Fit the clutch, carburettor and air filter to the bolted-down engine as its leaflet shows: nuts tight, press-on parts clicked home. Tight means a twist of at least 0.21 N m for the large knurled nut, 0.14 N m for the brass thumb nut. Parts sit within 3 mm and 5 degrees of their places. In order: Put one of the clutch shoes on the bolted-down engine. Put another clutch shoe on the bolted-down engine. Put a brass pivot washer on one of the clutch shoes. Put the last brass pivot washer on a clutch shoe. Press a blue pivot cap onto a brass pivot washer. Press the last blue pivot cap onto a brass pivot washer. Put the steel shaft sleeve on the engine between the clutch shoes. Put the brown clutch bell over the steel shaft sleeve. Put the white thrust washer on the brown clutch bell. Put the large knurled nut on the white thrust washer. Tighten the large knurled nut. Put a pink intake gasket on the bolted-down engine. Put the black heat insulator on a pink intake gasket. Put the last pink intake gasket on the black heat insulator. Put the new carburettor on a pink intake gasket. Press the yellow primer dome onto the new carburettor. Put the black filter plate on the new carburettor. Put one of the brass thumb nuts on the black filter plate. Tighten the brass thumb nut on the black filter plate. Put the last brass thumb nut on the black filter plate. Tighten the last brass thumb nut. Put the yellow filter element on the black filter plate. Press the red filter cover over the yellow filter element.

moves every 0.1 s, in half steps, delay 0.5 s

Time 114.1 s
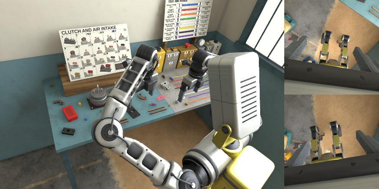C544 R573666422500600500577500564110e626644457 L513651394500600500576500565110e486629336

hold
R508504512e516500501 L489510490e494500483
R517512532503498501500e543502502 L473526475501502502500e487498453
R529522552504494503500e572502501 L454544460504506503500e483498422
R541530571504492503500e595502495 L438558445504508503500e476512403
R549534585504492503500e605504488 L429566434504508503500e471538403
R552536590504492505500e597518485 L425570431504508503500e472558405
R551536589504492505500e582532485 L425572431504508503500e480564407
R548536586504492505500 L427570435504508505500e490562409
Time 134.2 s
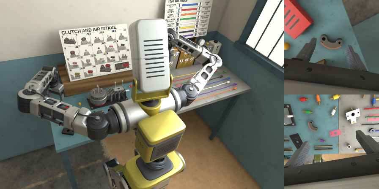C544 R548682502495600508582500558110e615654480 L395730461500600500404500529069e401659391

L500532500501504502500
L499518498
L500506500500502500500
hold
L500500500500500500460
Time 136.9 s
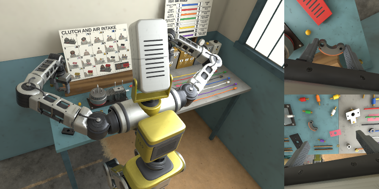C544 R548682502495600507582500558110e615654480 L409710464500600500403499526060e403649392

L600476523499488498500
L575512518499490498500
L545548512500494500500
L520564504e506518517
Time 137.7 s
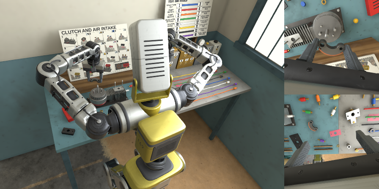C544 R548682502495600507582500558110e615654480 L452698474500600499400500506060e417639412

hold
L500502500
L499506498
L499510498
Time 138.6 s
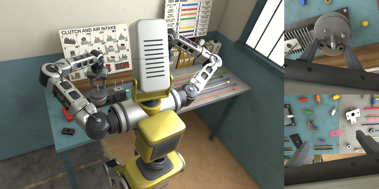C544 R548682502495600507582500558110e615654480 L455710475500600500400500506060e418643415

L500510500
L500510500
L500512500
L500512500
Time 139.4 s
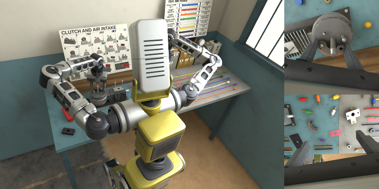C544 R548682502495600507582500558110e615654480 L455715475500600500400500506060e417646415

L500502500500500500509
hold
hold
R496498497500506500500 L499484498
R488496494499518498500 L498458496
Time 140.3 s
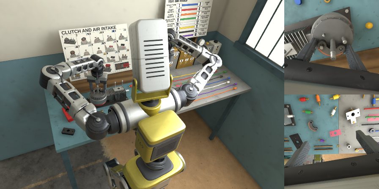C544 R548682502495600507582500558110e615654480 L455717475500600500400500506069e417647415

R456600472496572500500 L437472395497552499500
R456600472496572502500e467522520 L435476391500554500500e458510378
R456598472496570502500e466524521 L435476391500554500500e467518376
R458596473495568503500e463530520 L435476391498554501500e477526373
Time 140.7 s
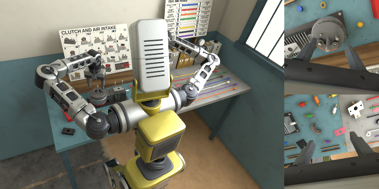C544 R543687500497600507594500535070e612654482 L451706469500600501401500515069e413642408

R466586481496556502500 L433476392498554501500
R479570488499536503500 L435476391498554501500
R489546492499518503500 L436476393498554501500
R496520497 L437478395498552501500
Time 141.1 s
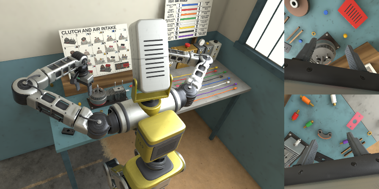C544 R534709494501600503598500482070e605659487 L438698447500600501414500551069e402642384

L445480407498546501500
L456484426498538501500
L470490452496524502500
L485496478
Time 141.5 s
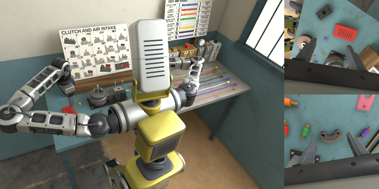C544 R526728489501600500583499445070e598666490 L424692424500600501441499581069e400650356

L496500495497502499500
hold
hold
R500514500500502500500
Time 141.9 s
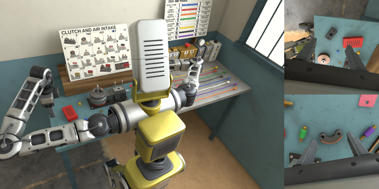C544 R526731489500600500582500442070e597667490 L412688404500600502472499596069e404661337

R499528503500504500500
R499534503500504500500
R499530503500504500500
R498518501
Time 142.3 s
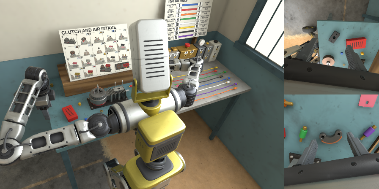C544 R526731489500600500582500442070e597667490 L411688401501600500476500597069e405662335

hold
hold
R500500500500500500460
R500500500500500500460
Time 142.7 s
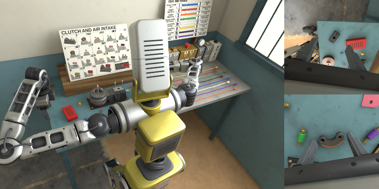C544 R526735489500600500580500441070e597669490 L411688401501600500476500597069e405662336

R500500500500500500460
R500500500500500500490
R500500500500500500490
R500500500500500500490
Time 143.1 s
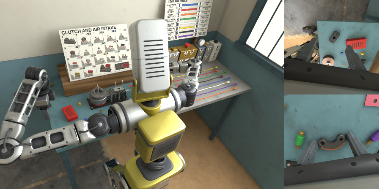C544 R525738489500600500580500440070e596670491 L411688401501600500476500597069e405662336

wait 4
R500476500
R499450498
R489424490500498500500
R475412476500494500500
R453424456500486500500e449464518 Le500500500
R430444438500480500500e420470523
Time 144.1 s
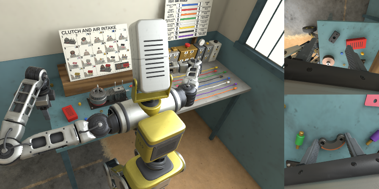C544 R526737489500600500580500440060e596670491 L411688401501600500476500597069e405662336

R420458430500478500500e401476521
R418462430500476500500e396478514
R413462439500476500500e392478505
R406460452498476501500e389478495
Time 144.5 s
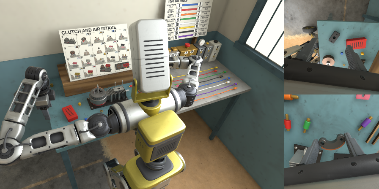C544 R522721486500600500582500443060e595665491 L411688401501600500476500597069e405662336

R398460471498474501500e394476486
R394462491501474502500
R393462504501476502500
R392464511500478500500
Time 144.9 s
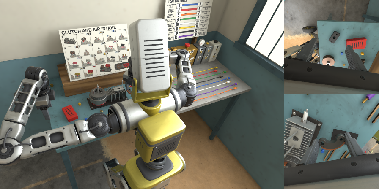C544 R504711471500600501591500458060e575659495 L411687401500600500476500597069e405662335

R392468516501478502500
R398478518501478502500
R423512515501482502500
R452548510501490502500
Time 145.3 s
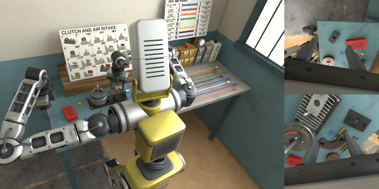C544 R485704465501600500596499474060e551653493 L411688401501600500476500597069e405662336

R477562507501496502500
R494556505
R499534503
hold
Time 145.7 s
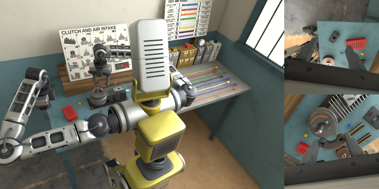C544 R459697468501600500600499492060e531651484 L411688401500600500476500597069e405662336

hold
hold
R500502500
R500506500
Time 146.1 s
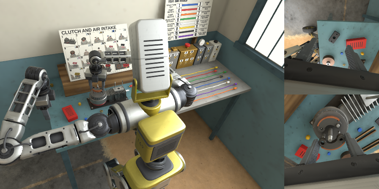C544 R455709469501600500600499495060e525656481 L411688401501600500476500597069e405662336

R500510500
R500510500
R500510500
R500510500
R500510500
R500512500
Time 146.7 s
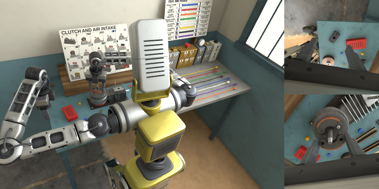C544 R455710469500600500600500495060e526658481 L411688401501600500476500597069e405662335

R500512500
R500510500
R500510500
R500510500
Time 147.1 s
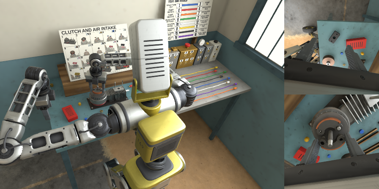C544 R455712469500600500600500495060e526659481 L411688401501600500476500597069e405662335

R500508500
hold
hold
R500500500500498500514
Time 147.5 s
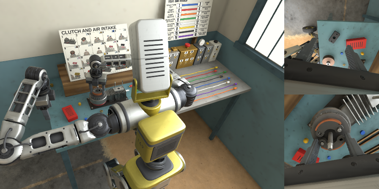C544 R455715469500600500600500495060e525660481 L411688401501600500476500597069e405662335

R500500500500498500509
R500500500500500500500
hold
R500496500
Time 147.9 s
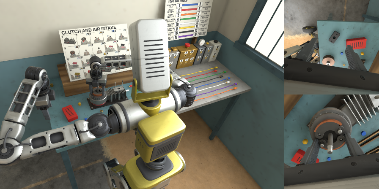C544 R455717469500600500600500495060e525661481 L411688401501600500476500597069e405662335

R500474500
R503448501
R519424507
R540416514
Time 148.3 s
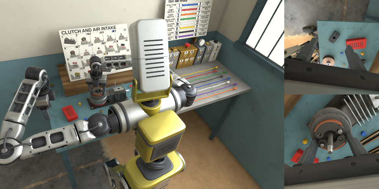C544 R455717469500600500600500496069e525661481 L411688401501600500476500597069e405662335

R572438526
R599470535
R612488540
R614492539
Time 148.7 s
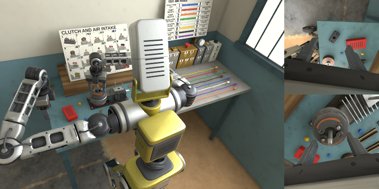C544 R455709469500600500600500496069e526658481 L411688401501600500476500597069e405662335

R614494539
R616494540
R616494540
R614494539
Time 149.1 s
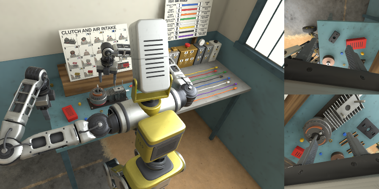C544 R469698474500600501600500496069e540652488 L411688401501600500476500597069e405662335

R614494539e617504486
R615494541
R615494541
R614494539
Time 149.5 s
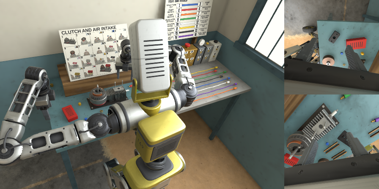C544 R498696484499600501600501496069e565653495 L411688401501600500476500597069e405662335

R611494538
R604494537
R585494530
R562496524
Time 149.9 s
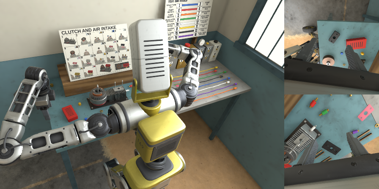C544 R523694493500600500600500496069e590654492 L411688401501600500476500597069e405662335

R533498513
R511500504
hold
hold
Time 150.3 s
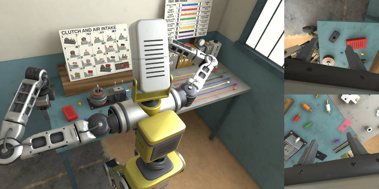C544 R546693501500600500600500496069e611658483 L411688401501600500476500597069e405662335

B496500500
B485500500
B474500500
B472500500
B483500500
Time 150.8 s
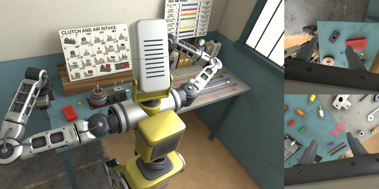C544 R552692504500600500600500496069e617659479 L411688401501600500476500597069e405662335

hold
hold
hold
hold
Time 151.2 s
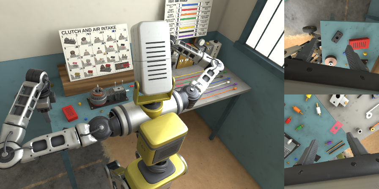C544 R555692499500600500600500496069e619659474 L413688396501600500476500597069e408662330

hold
R507502488500506500500
R516512473500510500460
R523544460500516500460
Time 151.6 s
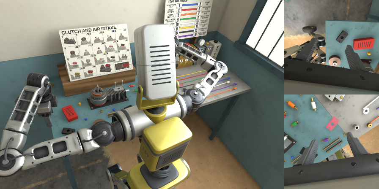C544 R557692495500600500600500496069e621659470 L415688392501600500476500597069e410662326

R529580453500520500478
R531598448500520500500
R531600445498522501500
R532598447498522501500
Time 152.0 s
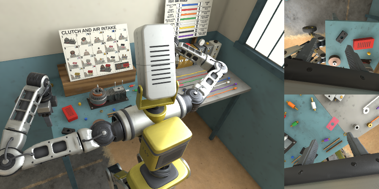C544 R558692494500600500600500494069e622659470 L415688392501600500476500597069e410662327

R529594453500518500500
R519580465500512500500
R512560479500508500500
R506532490
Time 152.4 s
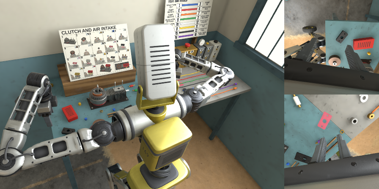C544 R563707484500600501598500481026e631663461 L415688392501600500476500597069e410662327

hold
hold
hold
hold
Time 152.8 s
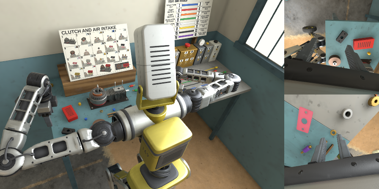C544 R569728474500600500595500468026e637665452 L415688392501600500476500597069e410662327

R499514503
R499526503
R499532503
R498528501501502502500
R498518501
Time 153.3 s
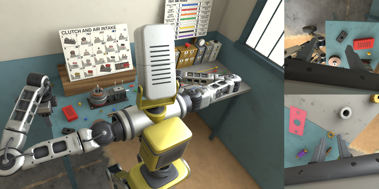C544 R570732472500600500594500466026e638665451 L415688392501600500476500597069e410662327

R500506500500500500500
R500502500
R500502500500500500474
hold
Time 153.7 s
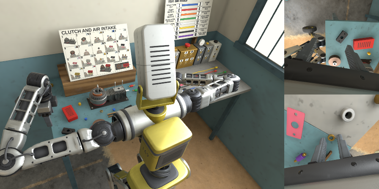C544 R570736473500600500594500466026e637666453 L415688392501600500476500597069e410662327

hold
hold
hold
hold
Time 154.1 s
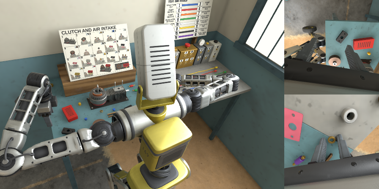C544 R570738473500600500594500465026e637666453 L415688392501600500476500597069e410662327

R487480495500502500500
R469460490500506500500
R436456482500512500500
R407464471500520500500e430508585
R391468466500522500500e402508597
R388470465500524500500e389504593
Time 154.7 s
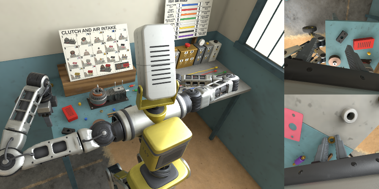C544 R569738473500600500594500465017e637666453 L415688392501600500476500597069e410662327

R386472466498524501500e372504581
R383472469498524501500e368498567
R382472481501524502500e364494549
R381470492501524502500e367490532
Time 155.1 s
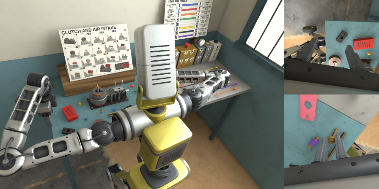C544 R553729468500600501589500455017e628667464 L415688392501600500476500597069e410662327

R382470508499524503500e382490518
R383472520501524502500e388486507
R383472529501524502500
R385472533501524502500
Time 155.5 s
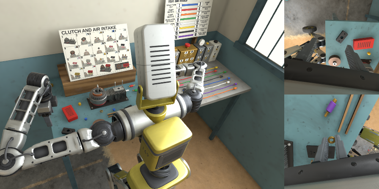C544 R528723461501600500580500439017e600668482 L415688392500600500476500597069e410662327

R386472535501524502500
R385472533501524502500
R385472533501524502500
R394478533501522502500
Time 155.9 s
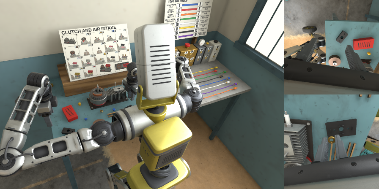C544 R502716463500600500567500426017e573665487 L416688392500600500476500597069e410662327

R419496525503516501500
R445512520503510501500
R473514513
R492506506501502502500
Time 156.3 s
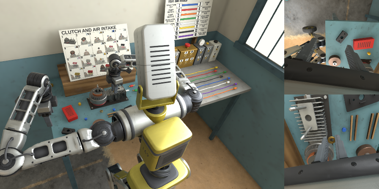C544 R477710470501600499552499415017e550662483 L415688392500600500476500597069e410662327

hold
R501500502
hold
hold
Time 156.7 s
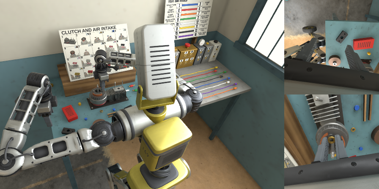C544 R461710474501600500542500409017e533660474 L415688392501600500476500597069e410662327

R500504500
R497508499500498500500
R497510499
R497510499
R500510500
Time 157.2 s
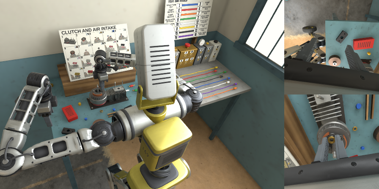C544 R460710475500600500542500409017e532660474 L415688392501600500476500597069e410662327

R500510500
R501510502
R501512502
R501508502
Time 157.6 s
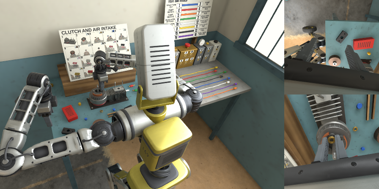C544 R460711475500600500543500410017e532661474 L415688392501600500476500597069e410662327

R500504500
hold
hold
R500502500500500500515
